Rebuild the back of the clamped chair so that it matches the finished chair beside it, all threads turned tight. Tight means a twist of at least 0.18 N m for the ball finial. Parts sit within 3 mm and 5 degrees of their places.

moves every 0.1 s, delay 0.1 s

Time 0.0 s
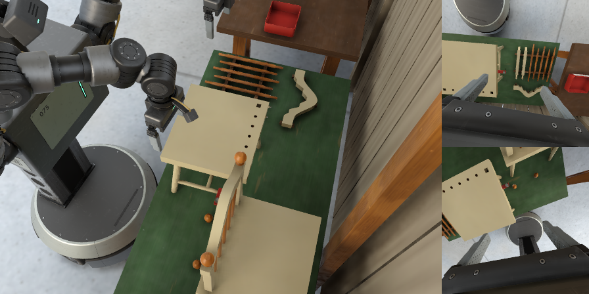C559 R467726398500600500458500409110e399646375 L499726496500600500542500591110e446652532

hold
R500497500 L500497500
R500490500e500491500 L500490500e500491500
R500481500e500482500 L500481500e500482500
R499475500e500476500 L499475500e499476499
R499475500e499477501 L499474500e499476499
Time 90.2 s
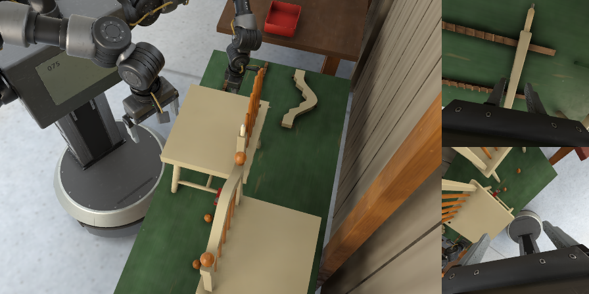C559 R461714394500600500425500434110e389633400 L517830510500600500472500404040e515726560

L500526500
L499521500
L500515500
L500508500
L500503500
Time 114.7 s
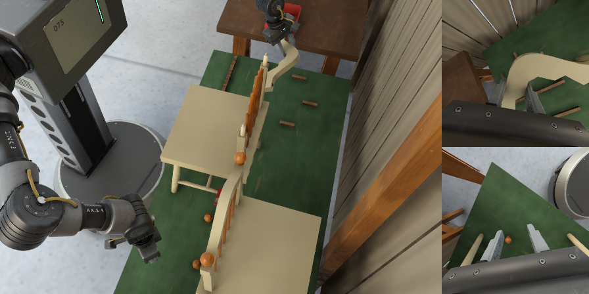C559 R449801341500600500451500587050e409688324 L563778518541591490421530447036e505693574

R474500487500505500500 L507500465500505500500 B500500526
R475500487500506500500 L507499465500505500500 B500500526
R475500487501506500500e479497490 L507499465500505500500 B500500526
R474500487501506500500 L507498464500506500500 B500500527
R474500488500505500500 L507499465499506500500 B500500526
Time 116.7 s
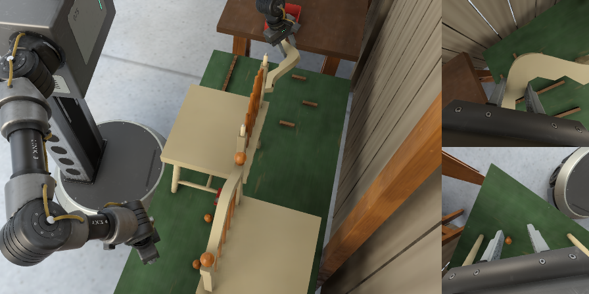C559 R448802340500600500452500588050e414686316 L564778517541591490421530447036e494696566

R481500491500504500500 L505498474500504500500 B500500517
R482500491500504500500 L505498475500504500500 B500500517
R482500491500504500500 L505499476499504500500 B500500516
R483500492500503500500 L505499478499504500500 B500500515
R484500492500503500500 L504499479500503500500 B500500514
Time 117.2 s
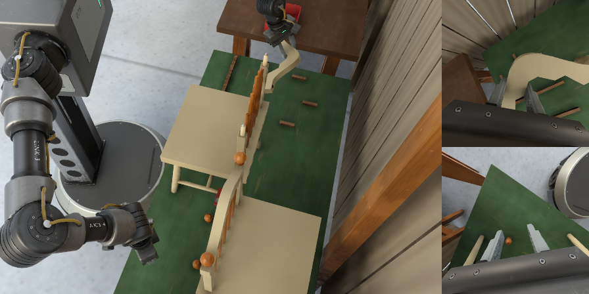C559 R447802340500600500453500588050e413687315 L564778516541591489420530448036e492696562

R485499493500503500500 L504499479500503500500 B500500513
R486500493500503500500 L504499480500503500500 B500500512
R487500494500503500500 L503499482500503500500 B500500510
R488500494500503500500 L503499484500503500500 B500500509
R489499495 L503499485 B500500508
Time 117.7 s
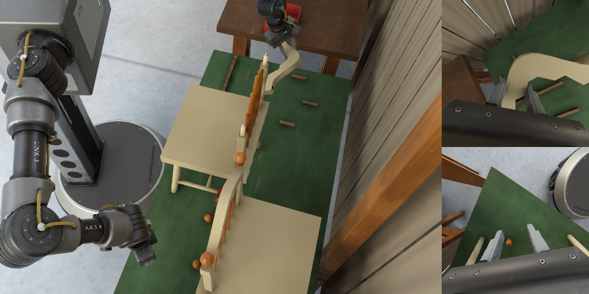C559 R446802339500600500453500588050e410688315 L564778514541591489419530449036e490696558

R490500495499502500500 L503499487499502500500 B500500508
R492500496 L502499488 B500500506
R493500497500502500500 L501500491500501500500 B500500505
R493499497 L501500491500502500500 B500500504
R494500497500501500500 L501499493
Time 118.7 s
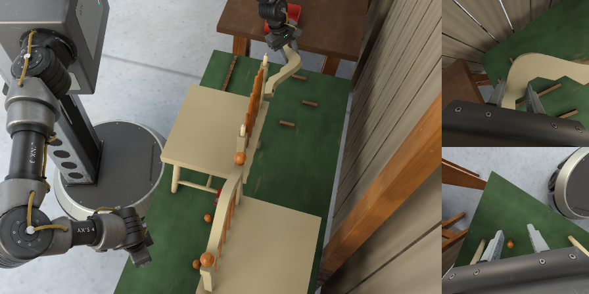C559 R443802338500600500455500589050e405689314 L565778510540591488418530451036e489697553

hold
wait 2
L500499500e498509502
Le497516502
Le496519502
Le497517500
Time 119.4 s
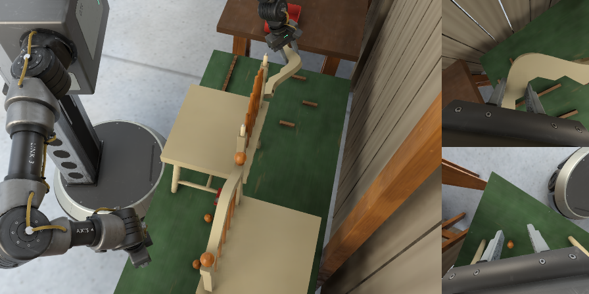C559 R443802338500600500455500589050e405689314 L565778510540591488418530451036e489700553

Le496517501
Le496517500
Le496517499
Le496517497
L500491497499500498500
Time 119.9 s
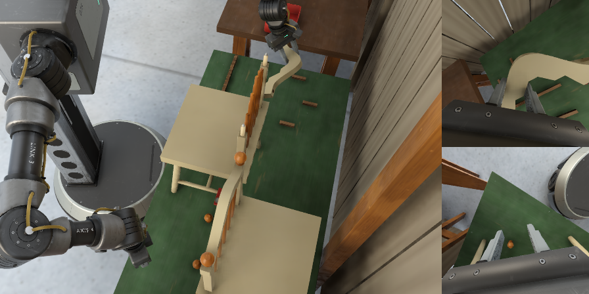C559 R443802338500600500455500589050e405689314 L565778510540591488418530451036e487708553

L501475491498500494500e497504510
L502458485497500490500e499497513
L502447480496500488500e500494511
L503443479496500487500
L503443479496500487500
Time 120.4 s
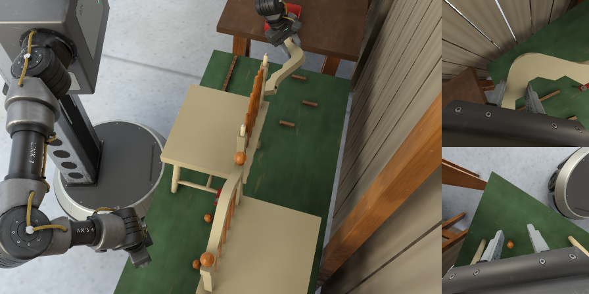C559 R443802338500600500455500589050e405689314 L566764505551585485422537449036e486710557

L503442478496500487500
L503442478495500487500
L503442478495500487500
L502442479496500487500
L500441477496500486500
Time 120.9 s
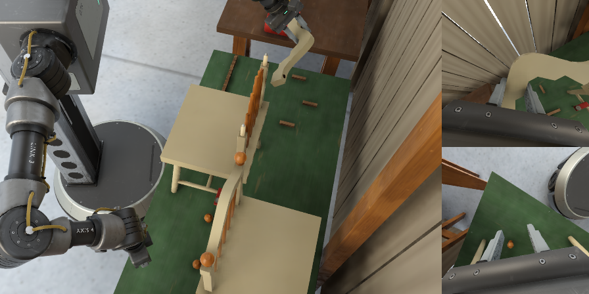C559 R443802338500600500455500589050e405689314 L567736494568570480432550446036e487703559

L497443474496500487500e505487492
L492446471496500487500
L487448468496500486500
L482454465496500486500
L477458461495500486500
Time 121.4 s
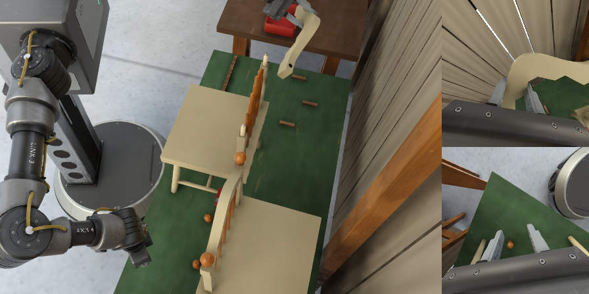C559 R443802338500600500455500589050e405689314 L565708481582551476445561442036e489695554

L472465460496500487500
L468472459496500487500
L465477458496500487500e502504468
L462481457496500487500e501507465
L460484457496500486500e499506465
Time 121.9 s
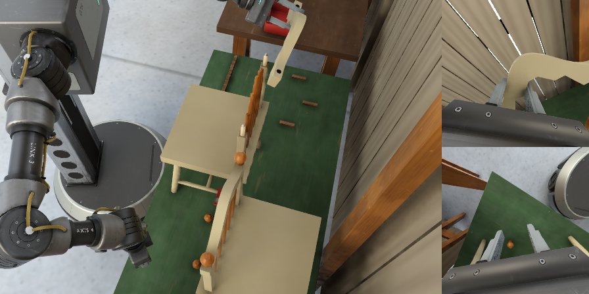C559 R443802338500600500455500589050e405689314 L551692461592529473460568438036e491693541

L460487458496500486500e498500467
L462495459496500487500
L466506460496500487500
L475517468497500490500
L486522480498501495500
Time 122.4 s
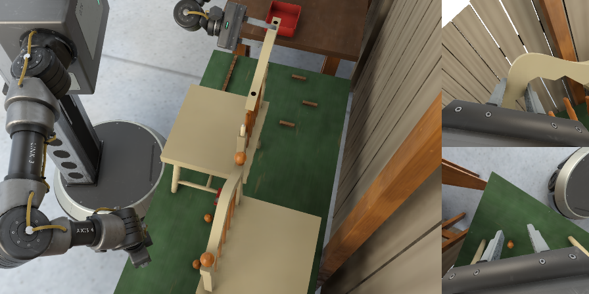C559 R443802338500600500455500589050e405689314 L532688440596505472477570433036e490691524

L495518491
L499510498
L500502500500500500500
hold
L499499500
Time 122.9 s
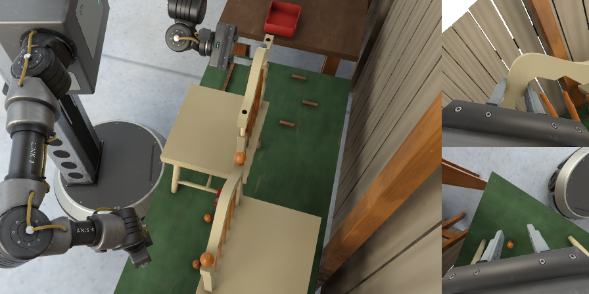C559 R443802338500600500455500589050e405689314 L528695434596500471479570432036e489686520

hold
hold
hold
hold
hold
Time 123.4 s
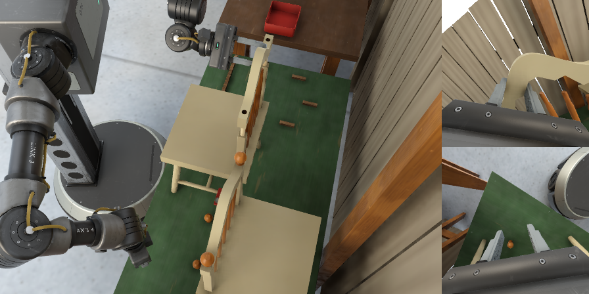C559 R443802338500600500455500589050e405689314 L528695434596500471480570432036e489686519

L500499501
hold
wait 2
L499500500
L499502500
L499504500
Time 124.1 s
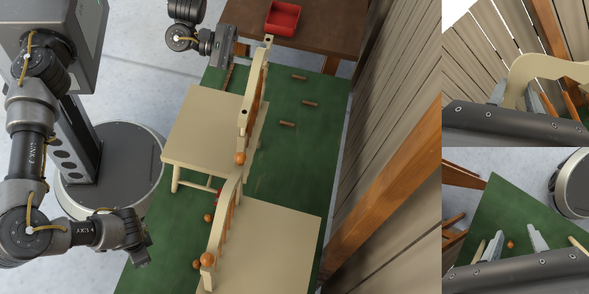C559 R443802338500600500455500589050e405689314 L528695434596500471480570432036e489687520

L500505501500500499500
L500505501
L500506500
L500506500
L500506500
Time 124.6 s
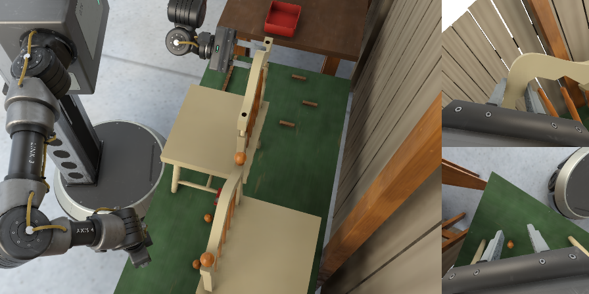C559 R443802338500600500455500589050e405689314 L528698434596499471480571432036e489685519

L500506501
L499506501
L499505500
L500505500
L500506500
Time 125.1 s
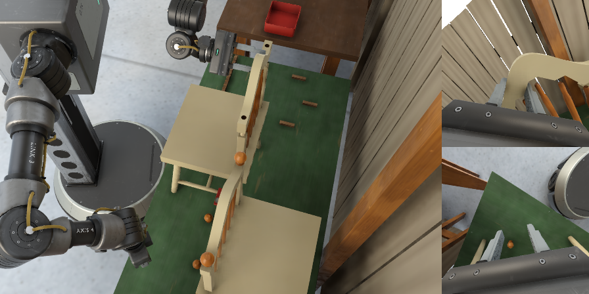C559 R443802338500600500455500589050e405689314 L528701434596500471480571432036e489685519

L500506500
L499505500
L500505501
L499506501
L500506500
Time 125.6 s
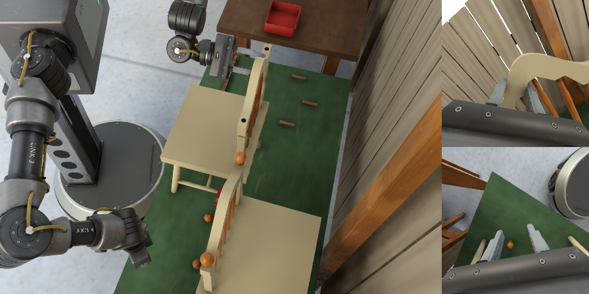C559 R443802338500600500455500589050e405689314 L528704435596500471480571432036e489685518

L500506500
L500506500
L499505500
L499506500
L500506501
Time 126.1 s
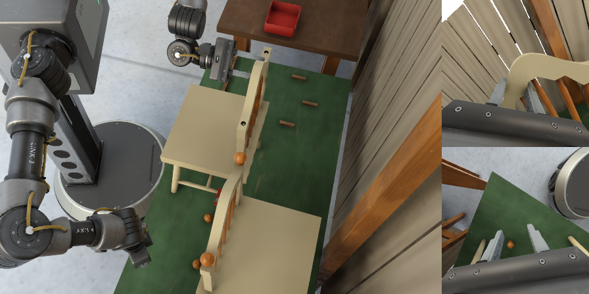C559 R443802338500600500455500589050e405689314 L528707434596499471480571432036e489684517

L500506501
L500505501
L500505500
hold
hold
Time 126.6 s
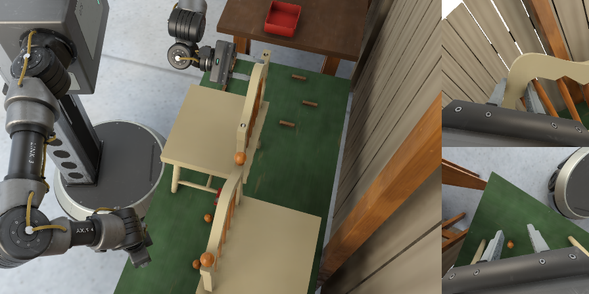C559 R443802338500600500455500589050e405689314 L528709434596499472480570432036e488684517

hold
L501500500
hold
hold
hold
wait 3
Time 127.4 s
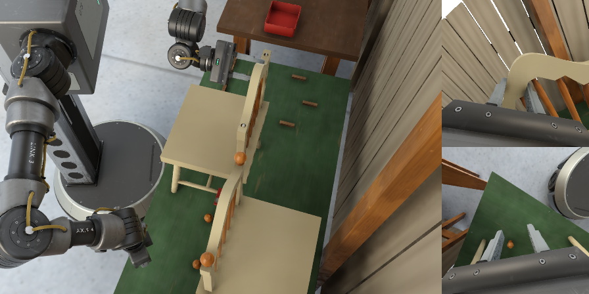C559 R443802338500600500455500589050e405689314 L528709434596500471480570432036e488684517

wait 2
R507503502499508498500 L500500500500500500510
R514507504499515497500 L497500501500500500507
R519509505499519496500e520502503 L485502507
R519509505499520496500e517505503 L475505517500500502504
R518508506498520496500e516508504 L483508534501500505500
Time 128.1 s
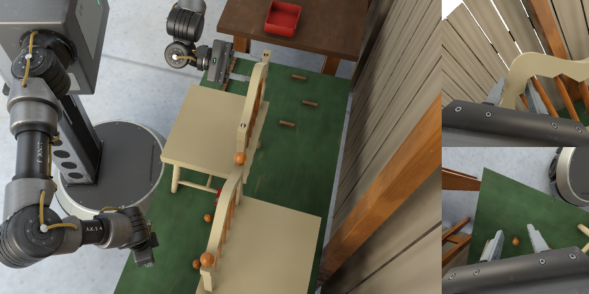C559 R449805339504600498473503596050e410689315 L525710436596500471480571432043e489687518

R518508506498519496500e515508503 L501508549502499507500
R518509506499519496500e515510504 L513510557503499508500
R519509505499520495500 L516512558503500509500
R519508505498520495500 L515512557503500509500
R518508505498520495500 L515511558503500509500
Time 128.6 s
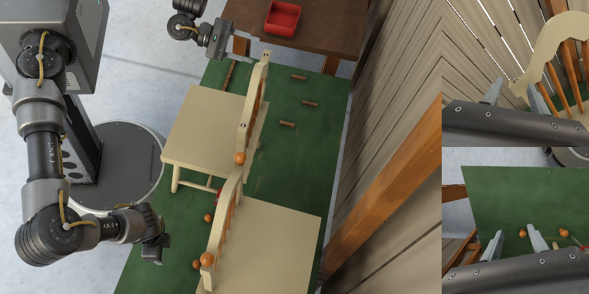C559 R459809342511599493511506599050e420695317 L527715463595516472469570435050e488707548

R518508505498519496500 L515511558503500510500
R518508505499519496500 L516510556502500510500
R518509505499519496500 L515512556503500509500e471547530
R517509504499519496500 L515511556503500509500e479521529
R517509504498519496500 L514511555503500509500e487490543
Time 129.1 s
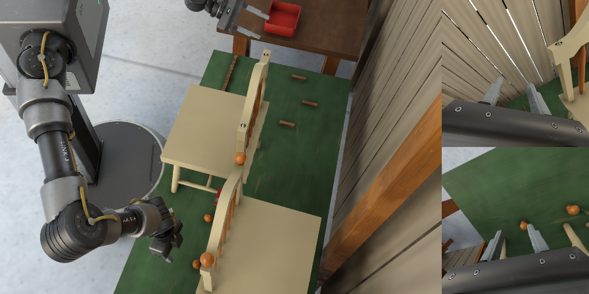C559 R467813344514598487541506591050e428698320 L534721488591531473459567439050e478724567

R517509504498520496500 L514510554502499509500e489473552
R517510504498520495500 L512509545502499506500
R517511503499520495500 L508506531501500504500
R515514502499519496500 L504503516
R513515500499519496500
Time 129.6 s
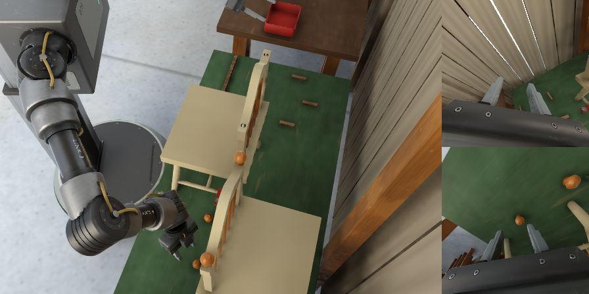C559 R475819346515597480570504572050e438704325 L540725510587542474452564441050e471719586

R511516499498519496500
R509517497498519496500e516513513
R508518497499515497500
R506517496499510498500
R502511497499505499500
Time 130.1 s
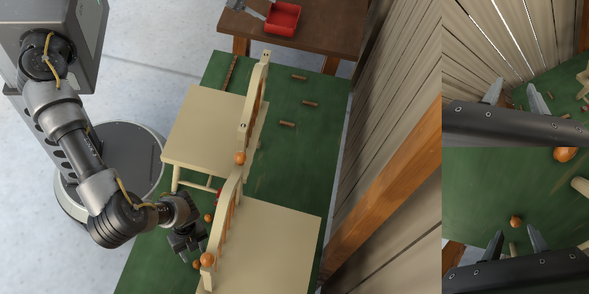C559 R480827345514595473588501548050e446711332 L540725510587542474451564441050e470719587

hold
hold
hold
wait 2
L501501499
R500500500
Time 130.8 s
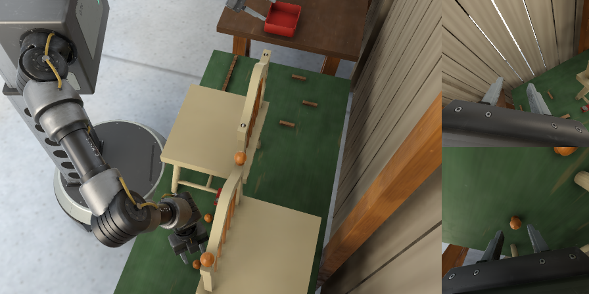C559 R481829344514595472589501545050e447713333 L540725510587542474451564441050e470719587

hold
hold
R502510497
R504521494
R504527492
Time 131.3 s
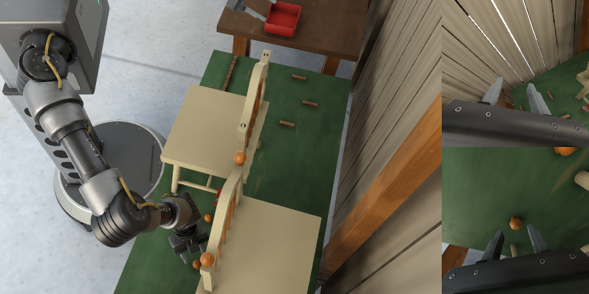C559 R481830344514595472589500545050e447714333 L540725510587542474451564441050e470720587

R503524492500500499500
R503519494
R502514496
R501508499
hold
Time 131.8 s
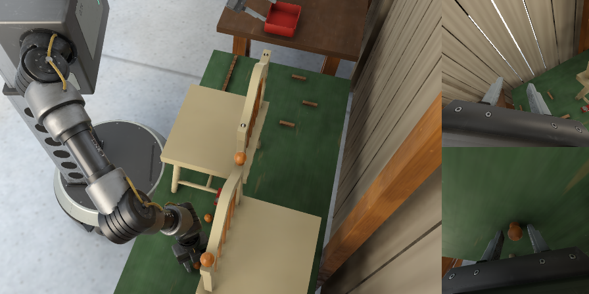C559 R483841341514595472589500545050e448721338 L540725510587542474451564441050e470720587

R500500499
R500500499500500500460
R500500499500500500460
R500500500500500500460
R500499500500500500461
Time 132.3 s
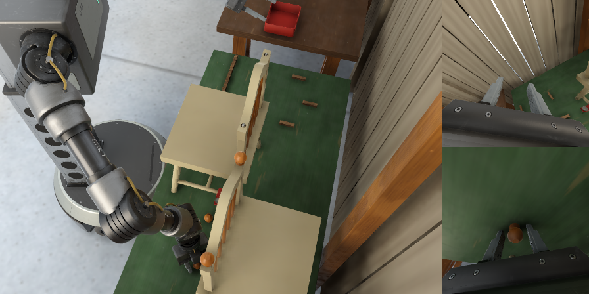C559 R483842340514595472589500545039e448722338 L540725510587542474451564441050e470720587

hold
hold
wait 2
R500483501500499500500
R500465503500498500500
R502450507500495500500e494465481
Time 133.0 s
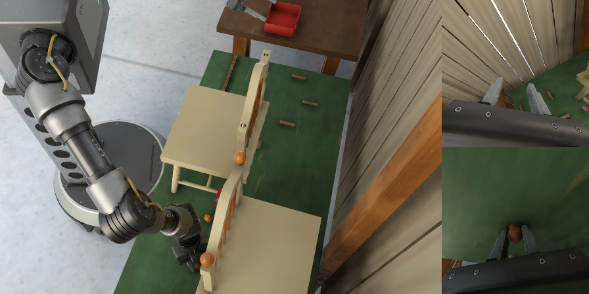C559 R483840340514595472589500546028e448720337 L540725510587542474451564441050e470720587

R503445513500491500500
R505444520500489501500
R506446525500489501500
R507446528500489501500
R507447529500489500500
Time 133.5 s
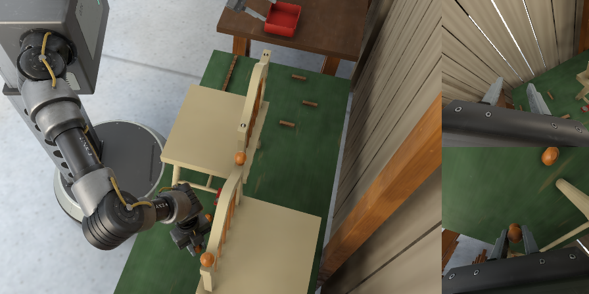C559 R485814348518595475582500558028e445704329 L540725510587542474451564441050e470720587

R507447529500489500500e510473502
R507447529500490501500e513474503
R507446529500489501500e514474506
R507447530500489501500e517471509
R507447529500489500500e522459513
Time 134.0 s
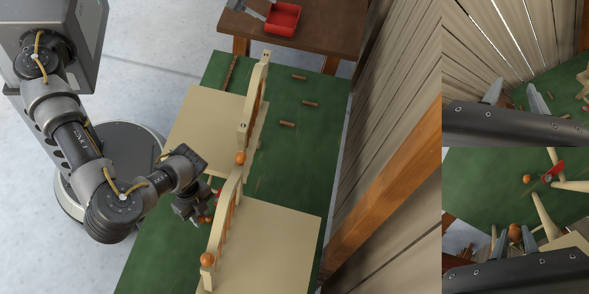C559 R488787362523595479569499572028e448692329 L540725510587542474451564441050e470720587

R507447529499489500500e522453517
R507446529499489501500e520449519
R506447530500489501500e515447520
R507446530500489501500e511447520
R506447529500489501500e507452522
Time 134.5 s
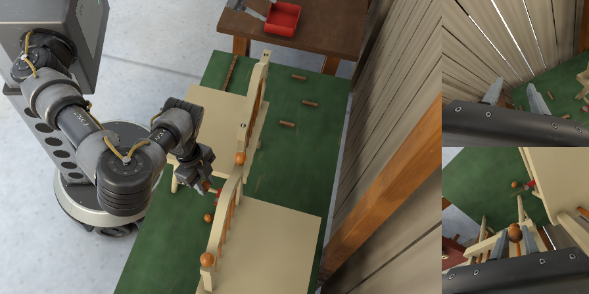C559 R492761376527595483554499584028e457669336 L540725510587542474451564441050e470720587

R507446529500489501500e502448522
R506447530500489500500e498449522
R506447529500490500500
R506447529500490500500
R507447529500489501500e490460520
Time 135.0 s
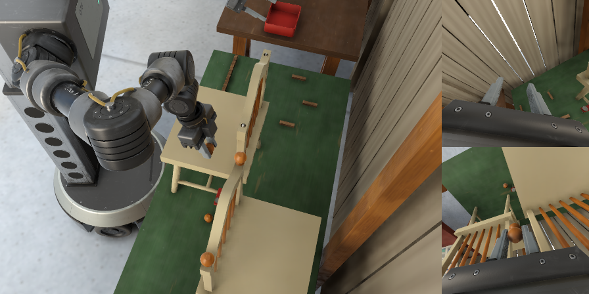C559 R495732392529595489536500593028e457641348 L540725510587542474451564441050e470720587

R508448530500489501500e487456523
R510449533500489500500e488460525
R512453535500489500500e493469525
R516458539500489500500
R522464542500489500500 L500500500
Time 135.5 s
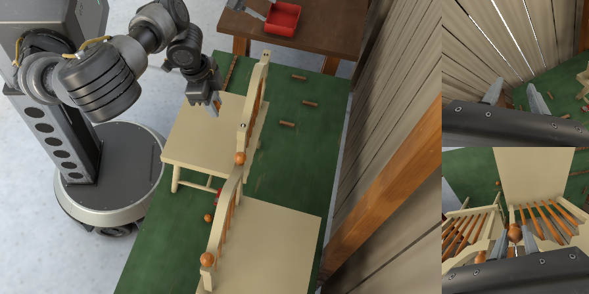C559 R499709407530595494520500598028e453626358 L540725510587542474451564441050e470720587

R527472546500489500500
R530481548501489500500
R533490549501489500500e520496542
R536497548501489499500
R537504547500490499500
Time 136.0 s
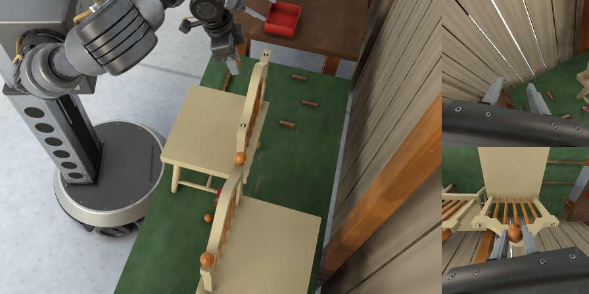C559 R512696429530595500501500600028e460620377 L540725510587542474451564441050e470720587

R538509546500490499500
R537513545500490499500
R534516541501490499500
R525519530
R515519516500498499500
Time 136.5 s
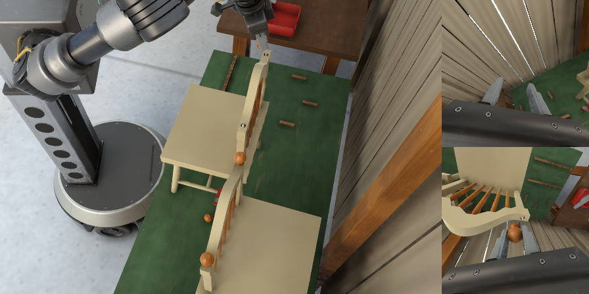C559 R530701452530595505483500599028e472625400 L540725510587542474451564441050e470720587

R506514506
hold
hold
hold
hold
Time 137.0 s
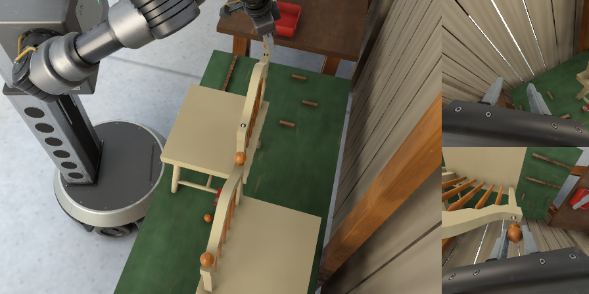C559 R534706456530595506481500598028e475629405 L540725510587542474451564441050e470720587

hold
R500502499
R500504499
R500506500
R500506500
R499506500
